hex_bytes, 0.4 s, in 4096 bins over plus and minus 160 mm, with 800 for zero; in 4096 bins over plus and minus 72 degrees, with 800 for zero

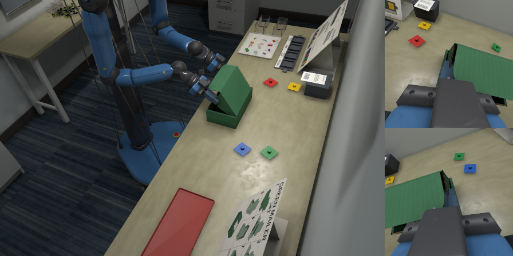R 28 964 1063, 73 54 -42, -53 5 -85, 3. L 116 964 1241, 78 54 -33, -36 -5 -93, 2. Base. Camera 1923, -6 73 68, 100 8 0

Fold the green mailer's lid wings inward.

6B881F81B821960814C446B67E681B7DA95F7F2FE8800800800
